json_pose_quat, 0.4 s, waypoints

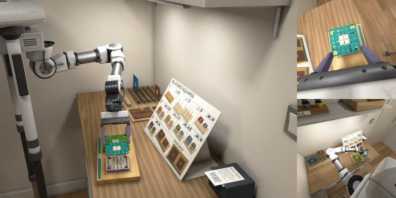R 385 -470 102, -24 -54 -81, -91 40 0, 87. Base. Camera -34 -1385 702, 49 78 -38, 85 -53 0
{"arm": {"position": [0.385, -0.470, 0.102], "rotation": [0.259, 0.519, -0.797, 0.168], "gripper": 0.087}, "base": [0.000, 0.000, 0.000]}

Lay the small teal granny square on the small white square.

{"arm": {"position": [0.382, -0.474, 0.097], "rotation": [0.258, 0.523, -0.794, 0.170], "gripper": 0.077}}
